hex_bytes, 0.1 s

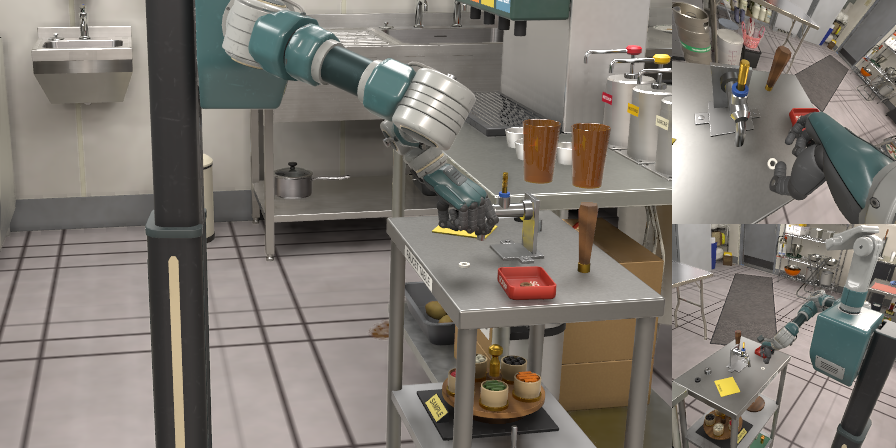R 238 593 1853, 8 98 16, 85 1 -53, 17, tips 17 25 106, 17 69 107, 6 43 74, -10 41 66, -21 40 59. Base. Camera 652, 0 30 96, 100 -1 0

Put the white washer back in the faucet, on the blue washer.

7E58028847ED801829D34800800800800800800800800800800800800800800800800800800
